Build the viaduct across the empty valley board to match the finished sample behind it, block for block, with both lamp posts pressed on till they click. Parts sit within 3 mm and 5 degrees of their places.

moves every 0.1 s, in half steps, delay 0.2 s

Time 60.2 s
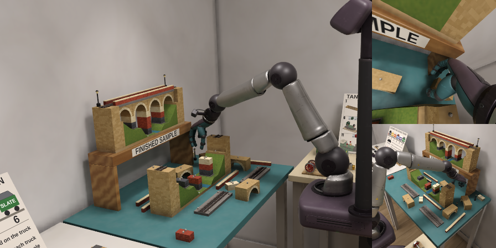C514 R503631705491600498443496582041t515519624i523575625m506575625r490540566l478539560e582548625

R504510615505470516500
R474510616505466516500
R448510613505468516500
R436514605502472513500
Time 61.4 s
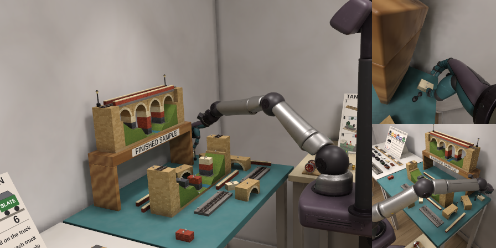C514 R491644749476597496422483560041t515519624i523575625m506575625r490540566l478539560e580584668

R501502498
hold
hold
hold
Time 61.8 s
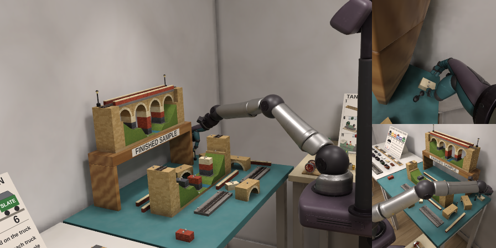C514 R490647749476597496422483560041t515519624i523575625m506575625r490540566l478539560e580584668

hold
R499496496
hold
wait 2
R501510498
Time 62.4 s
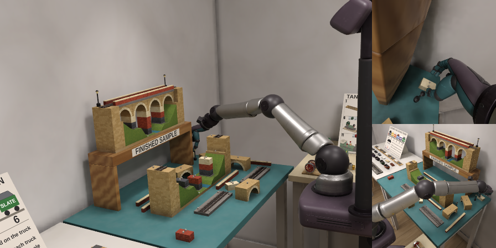C514 R490647748476597496422483560041t515519624i523575625m506575625r490540566l478539560e580584668

R501522498
R501532498
R501534498t500504501i500496501m500495500
R501528498
R501522498t500505500i500495500m500495500
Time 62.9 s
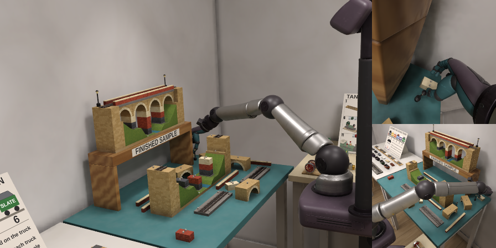C514 R490650748476597496422483560041t515519624i523575625m506575625r490540566l478539560e580586669

R501512498t500506500i500493500m500495500
Rt500505500i500493500m500495500
Rt500505500i500494500m500494500
Rt500501499i500497499m500499499
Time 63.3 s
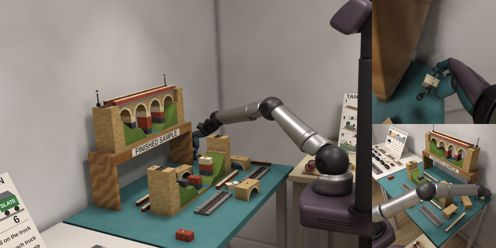C514 R490654748476597496422483560028t515525625i523568626m506568626r490540566l478539560e580587670

Rt500507498i500496498m500498498r500500499l501500499
Rt501513497i499494498m500496498r500500497l501500497
Rt501516496i499493498m500494498
R503496499r500500497l501500497
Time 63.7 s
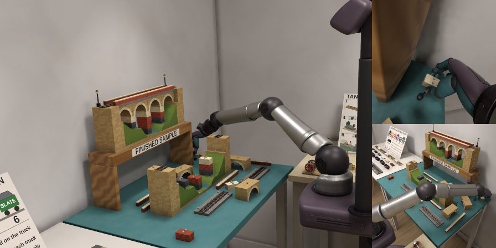C514 R490654748476597496422483560025t515526624i524565625m506566625r490540565l479539559e580587670

R503480499i499492498r500500497l501500497
R503460499
R505432497r500500497l500500498
R509414492500498500500r500501497l500500498
